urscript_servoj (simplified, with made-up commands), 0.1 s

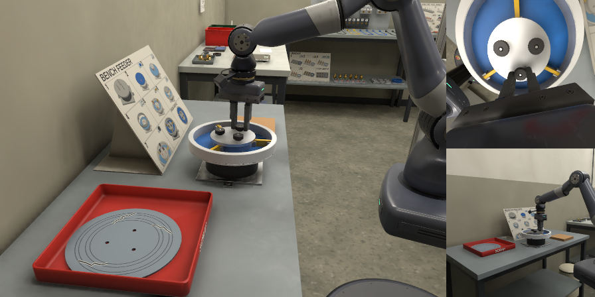R joints -16 38 68 0 73 -76, 556 140 117, 0 0 -100, 100 3 0, 25. Torso joints 455. Camera 216 1001 479, 37 -83 -42, -91 -42 1
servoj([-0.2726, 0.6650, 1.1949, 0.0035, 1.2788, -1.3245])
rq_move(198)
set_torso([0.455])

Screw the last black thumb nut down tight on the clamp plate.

servoj([-0.2746, 0.6665, 1.1907, 0.0011, 1.2804, -0.7931])
rq_move(254)
